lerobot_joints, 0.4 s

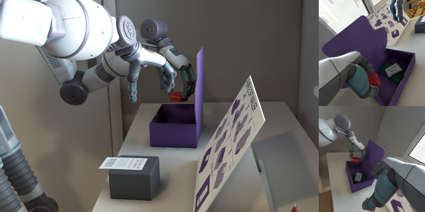R joints 94 70 -100 134 57 -33 43, 504 -125 218, -4 29 -96, 79 59 14, 93, tips 22 1 153, 30 115 155, 6 114 154. L joints 27 21 -9 122 36 -91 -10, 590 157 142, 1 -1 -100, -80 59 -1, 45, tips 21 -25 153, 30 -91 154, 6 -91 154. Torso joints 534. Base. Camera 600 -1442 543, -5 96 -27, 100 4 -4
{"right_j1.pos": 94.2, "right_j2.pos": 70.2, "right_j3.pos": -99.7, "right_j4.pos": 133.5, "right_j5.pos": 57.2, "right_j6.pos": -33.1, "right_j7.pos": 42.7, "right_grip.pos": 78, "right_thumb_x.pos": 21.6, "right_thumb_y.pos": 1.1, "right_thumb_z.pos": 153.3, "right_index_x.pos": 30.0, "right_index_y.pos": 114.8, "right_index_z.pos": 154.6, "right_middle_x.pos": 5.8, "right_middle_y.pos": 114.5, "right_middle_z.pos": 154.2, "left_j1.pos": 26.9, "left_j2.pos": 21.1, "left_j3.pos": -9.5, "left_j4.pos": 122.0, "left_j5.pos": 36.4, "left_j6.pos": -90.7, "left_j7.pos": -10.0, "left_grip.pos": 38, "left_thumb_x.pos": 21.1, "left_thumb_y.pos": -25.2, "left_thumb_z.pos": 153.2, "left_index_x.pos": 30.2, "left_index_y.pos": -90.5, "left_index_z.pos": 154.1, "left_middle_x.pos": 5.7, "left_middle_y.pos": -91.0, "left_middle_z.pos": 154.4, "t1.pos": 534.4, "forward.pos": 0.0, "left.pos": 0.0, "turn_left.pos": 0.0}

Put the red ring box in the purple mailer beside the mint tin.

{"right_j1.pos": 94.2, "right_j2.pos": 70.2, "right_j3.pos": -99.6, "right_j4.pos": 133.6, "right_j5.pos": 57.2, "right_j6.pos": -33.0, "right_j7.pos": 42.6, "right_grip.pos": 79, "right_thumb_x.pos": 21.6, "right_thumb_y.pos": 0.5, "right_thumb_z.pos": 153.3, "right_index_x.pos": 30.0, "right_index_y.pos": 115.1, "right_index_z.pos": 154.6, "right_middle_x.pos": 5.9, "right_middle_y.pos": 114.7, "right_middle_z.pos": 154.2, "left_j1.pos": 26.3, "left_j2.pos": 20.2, "left_j3.pos": -11.4, "left_j4.pos": 120.3, "left_j5.pos": 35.4, "left_j6.pos": -89.1, "left_j7.pos": -11.0, "left_grip.pos": 26, "left_thumb_x.pos": 21.6, "left_thumb_y.pos": -39.3, "left_thumb_z.pos": 151.0, "left_index_x.pos": 30.0, "left_index_y.pos": -81.8, "left_index_z.pos": 152.5, "left_middle_x.pos": 5.8, "left_middle_y.pos": -86.0, "left_middle_z.pos": 153.2, "t1.pos": 534.2, "forward.pos": -0.2, "left.pos": 0.1, "turn_left.pos": 0.0}
